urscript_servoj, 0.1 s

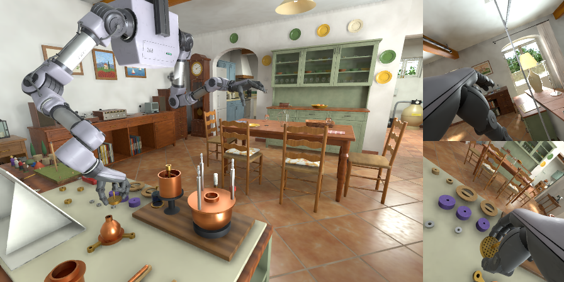R joints -28 39 94 79 -65 -100, 189 -390 94, 0 -1 -100, 9 100 -1, 41, tips 15 18 124, 23 74 125, 5 74 125, -12 41 57, -27 39 52. L joints -20 6 135 11 -35 12, 456 249 426, 66 -26 -71, -75 -13 -65, 96, tips 15 12 123, 26 -105 124, 5 -106 125, -16 -106 122, -40 -102 103. Torso joints 706. Base. Camera 836 -771 467, -51 83 -25, 85 52 -1
servoj([-0.4963, 0.6869, 1.6431, 1.3732, -1.1373, -1.7370]) # right
rq_move(145) # right
set_thumb([0.015, 0.018, 0.124]) # right
set_index([0.023, 0.074, 0.125]) # right
set_middle([0.005, 0.074, 0.125]) # right
set_ring([-0.012, 0.041, 0.057]) # right
set_little([-0.027, 0.039, 0.052]) # right
servoj([-0.3494, 0.1056, 2.3517, 0.2004, -0.6035, 0.2064]) # left
rq_move(0) # left
set_thumb([0.015, 0.012, 0.123]) # left
set_index([0.026, -0.105, 0.124]) # left
set_middle([0.005, -0.106, 0.125]) # left
set_ring([-0.016, -0.106, 0.122]) # left
set_little([-0.040, -0.102, 0.103]) # left
set_torso([0.706])
set_base([0.000, 0.000, 0.0000])

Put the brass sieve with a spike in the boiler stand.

servoj([-0.5288, 0.8030, 1.7653, 1.4409, -1.0158, -1.4909]) # right
rq_move(184) # right
set_thumb([0.016, 0.036, 0.121]) # right
set_index([0.022, 0.066, 0.125]) # right
set_middle([0.005, 0.065, 0.123]) # right
set_ring([-0.012, 0.042, 0.056]) # right
servoj([-0.3489, 0.1038, 2.3519, 0.1986, -0.6043, 0.2056]) # left
set_base([0.000, 0.000, 0.0001])
